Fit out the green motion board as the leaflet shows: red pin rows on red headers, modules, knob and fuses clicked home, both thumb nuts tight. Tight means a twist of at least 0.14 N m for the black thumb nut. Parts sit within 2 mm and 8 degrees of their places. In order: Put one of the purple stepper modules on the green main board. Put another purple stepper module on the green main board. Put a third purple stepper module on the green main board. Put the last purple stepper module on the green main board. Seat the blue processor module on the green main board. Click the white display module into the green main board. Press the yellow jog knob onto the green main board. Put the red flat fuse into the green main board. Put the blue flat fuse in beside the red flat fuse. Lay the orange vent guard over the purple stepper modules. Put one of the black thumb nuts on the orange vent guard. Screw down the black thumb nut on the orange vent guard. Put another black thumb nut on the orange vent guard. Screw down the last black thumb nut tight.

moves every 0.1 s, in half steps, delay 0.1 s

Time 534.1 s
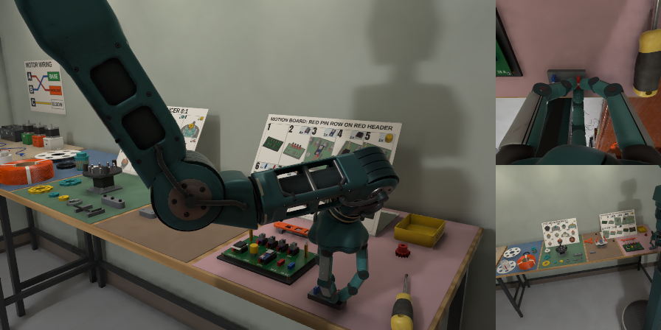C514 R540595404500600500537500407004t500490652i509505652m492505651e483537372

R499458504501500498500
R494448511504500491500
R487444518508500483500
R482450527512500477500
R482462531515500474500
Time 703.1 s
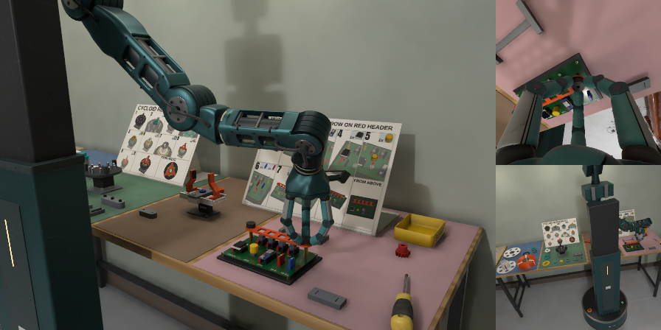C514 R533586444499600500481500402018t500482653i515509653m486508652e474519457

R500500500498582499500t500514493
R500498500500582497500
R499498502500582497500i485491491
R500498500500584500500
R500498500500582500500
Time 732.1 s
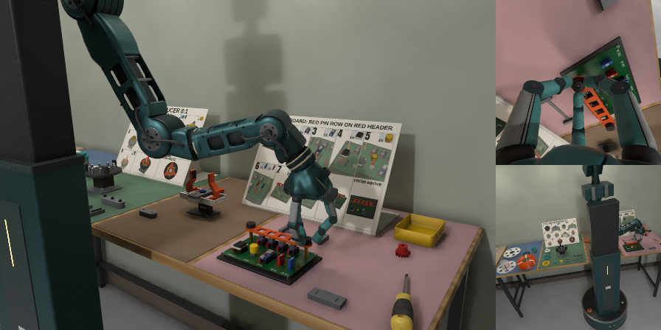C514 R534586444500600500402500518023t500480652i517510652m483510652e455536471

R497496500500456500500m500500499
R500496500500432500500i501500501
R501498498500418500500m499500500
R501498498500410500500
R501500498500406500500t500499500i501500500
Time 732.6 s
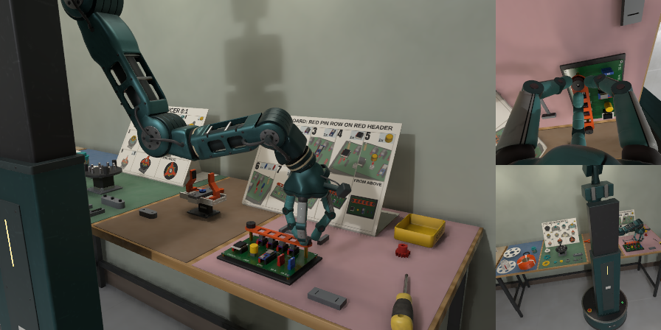C514 R533586444499600500404499473024t500480652i517510652m483510651e457534468

R501500498500402500500
R501498498502402501500
R500498500502404501500
R500500500502408501500i501500501
R500502500500414500500
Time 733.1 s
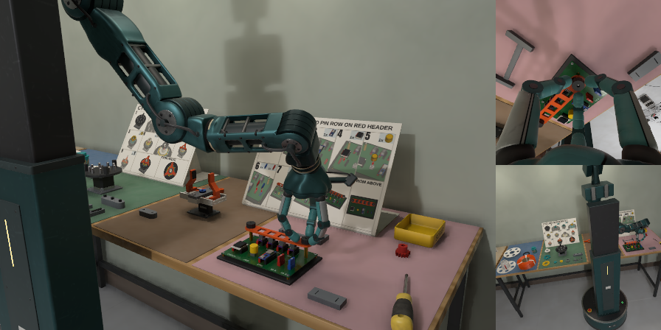C514 R533586444500600500461500408025t500479652i518510652m482510652e468524459

R501502498500422500500
R502504501500442500500t500504501i495497500m503498501
R502500501500472500500
R500500500t500504500i495497499m504498500
Rt500502499i497498498m503498498
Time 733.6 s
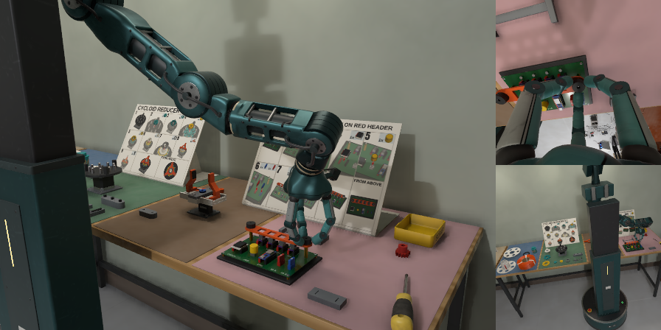C514 R534586444500600500520500402021t500482653i516509653m484510653e480512455

Rt500507496i490494495m509495495
Rt500512494i484491491m514492492
R498500499500514500500t500513494i483490490m516491491
R498500499500540500500t500512494
R498498499500560500500
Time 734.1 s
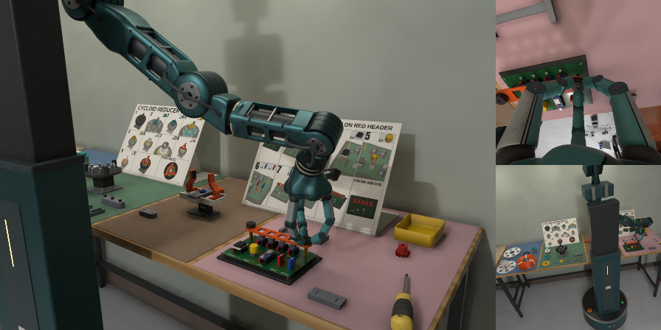C514 R534587444500600500516500401017t500483652i514508652m486508652e479513455

R498498499500570500500
R499500502500574500500m514492492
R499500502500580500500
R500498500500582497500
R499498502500584497500
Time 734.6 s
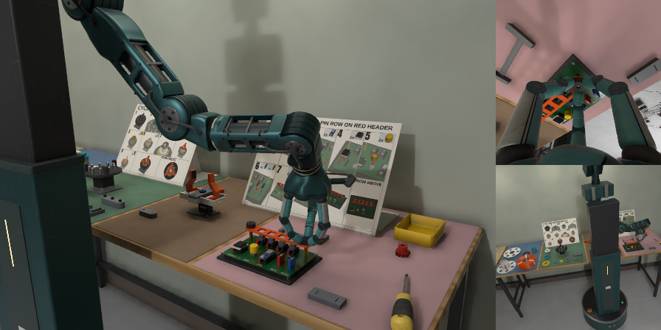C514 R533587444499600500454500411016t500483652i514508652m486508651e468525459

R497500500500586500500
R500500500500584500500
R499498502498582499500
R500498500498578499500
R500500503500574500500i486491491
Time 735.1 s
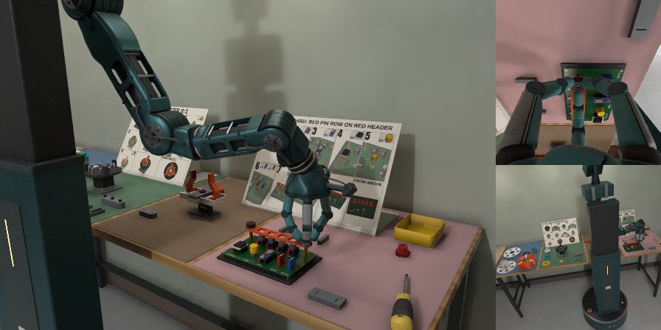C514 R533586444500600500405500469016t500482652i513508652m486508651e457534467

R500500503500568500500
R500498500498550499500
R502498501498524499500
Ri487491493m514491492
R502500501500502500500i487491493m514491492
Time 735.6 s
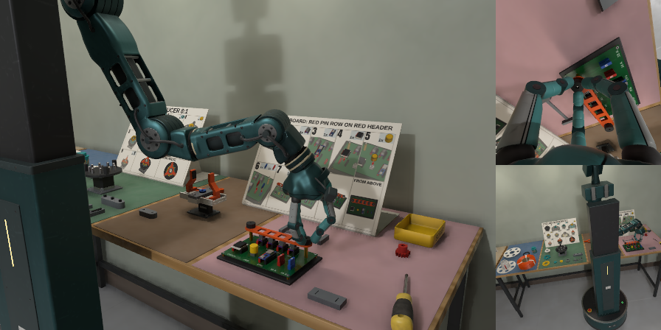C514 R533586444500600500402500517016t500483652i513507651m485508652e455536471

Ri487491493m514491492
Rt500507497i493495496m507495496
Rt500499500i500500499m501500500
Ri501500500m499500500
Rt500498500i501501500m499501500
Rt500498500i501501500m499501500
Rt500497500i502501500m498501500
Ri502501499
hold
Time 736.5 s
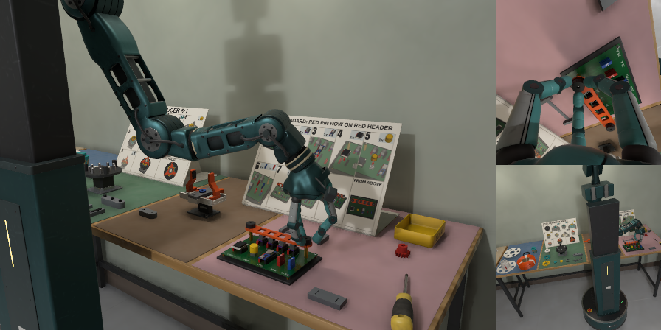C514 R534586444500600500402500518024t500479652i517510652m482510652e455536471

Rt500499500i502501500m499501500
Rt500499500i502501501
Ri502501501m499501500
Rt500499500i502501501
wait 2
R500498500500494500500
R500496500500488500500m499500500
R500494500500480500500
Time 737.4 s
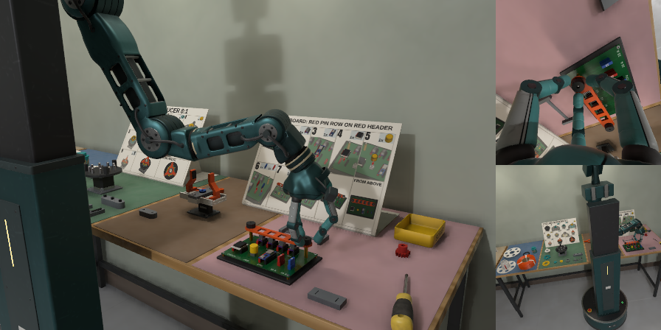C514 R533586444500600500401500515029t500477652i520511652m481511652e455536471

R500492500500472500500
R500490500500468500500
R500490500500466500500
R500488500502464501500
R500484500502464501500
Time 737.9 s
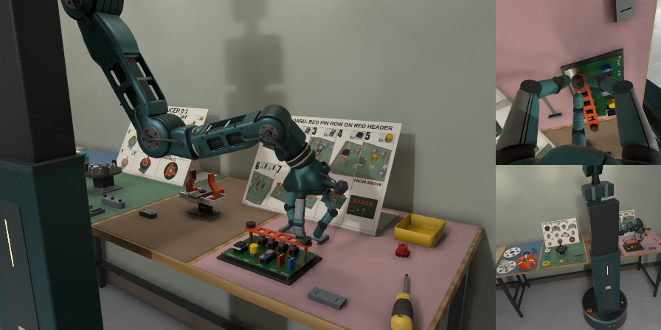C514 R533584444500600500401500488029t500477652i520511652m480512652e456535469

R497474500500468500500
R494464501500476497500t500497500i503502500m497502500
R489442504496484492500t500491500i508505500m492504500
R478426509494488485500t500486500i512507500m488507500
R468422513491490478500t500483500i515509500m485508500
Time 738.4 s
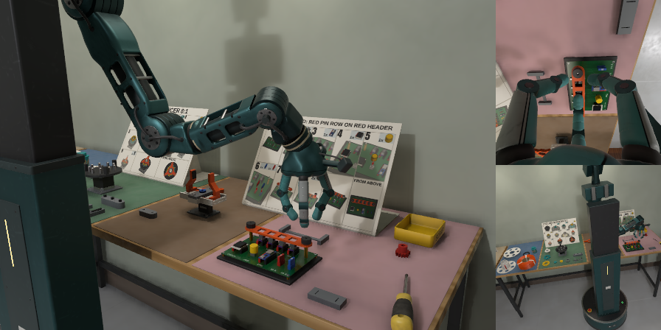C514 R532573444505600498407504465040t500471652i524514652m475514652e456534467

R461424516489490474500
R461432516488490473500
R465444514489490474500
R473462510492492481500
R482478507494496488500
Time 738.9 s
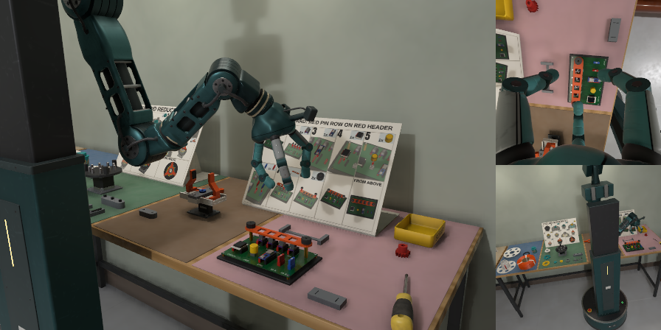C514 R523555448529595490414522454070t500457652i537522653m463522652e444540472

R492490504496498495500
hold
hold
hold
hold
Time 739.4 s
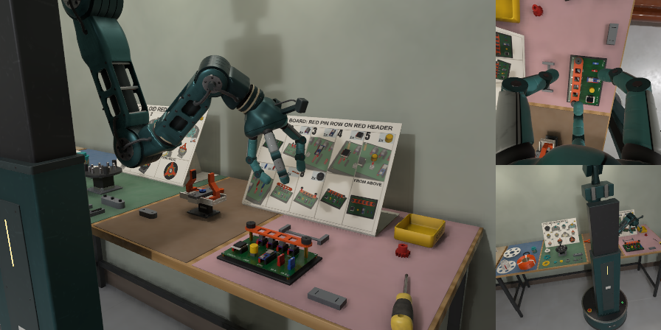C514 R522553448533594488415524453070t500457652i538522653m463522652e441542473

hold
hold
hold
hold
hold
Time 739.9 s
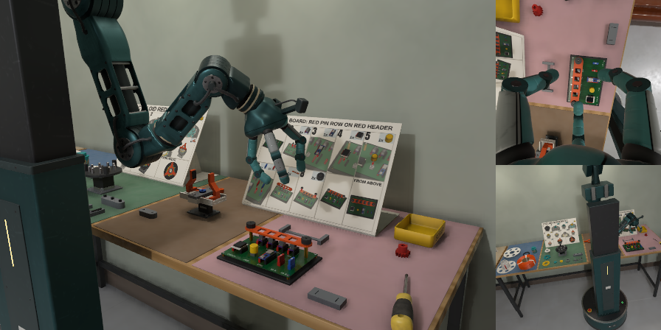C514 R522553448533594488415524453070t500457652i538522653m463522652e441542473

hold
hold
hold
hold
hold
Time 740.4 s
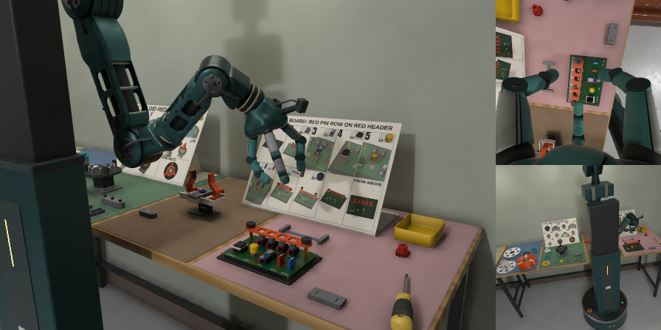C514 R522553448533594488415524453070t500457652i538522653m463522652e441542473

done
